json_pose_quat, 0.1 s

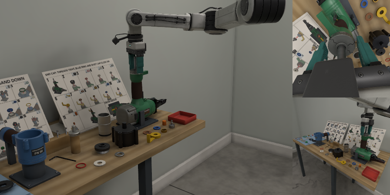R 906 90 253, 0 0 -100, -99 16 0, 67. Camera -342 912 555, 79 -55 -28, -58 -81 -3
{"arm": {"position": [0.906, 0.090, 0.253], "rotation": [0.000, 0.650, -0.760, -0.002], "gripper": 0.067}}

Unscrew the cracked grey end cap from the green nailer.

{"arm": {"gripper": 0.027}}
